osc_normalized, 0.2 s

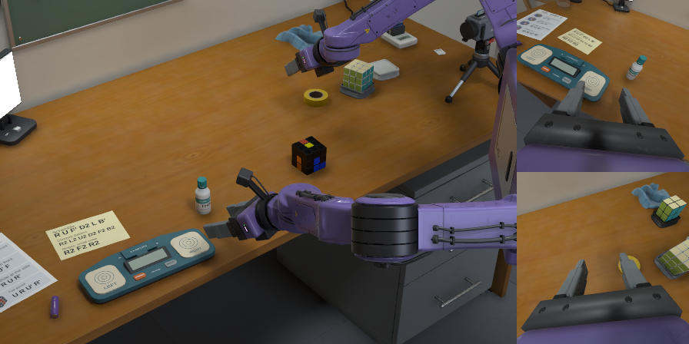R 535 -570 136, 47 -62 -63, -79 -62 2, 59. L 636 5 94, 75 -40 -53, -47 -88 0, 63. Camera 393 1301 1134, 11 -81 -57, -99 -13 0

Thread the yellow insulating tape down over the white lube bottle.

[-0.069, -0.088, -0.002, -0.009, -0.010, -0.071, -0.43, 0.000, 0.000, 0.000, 0.000, 0.000, 0.000, -0.35]
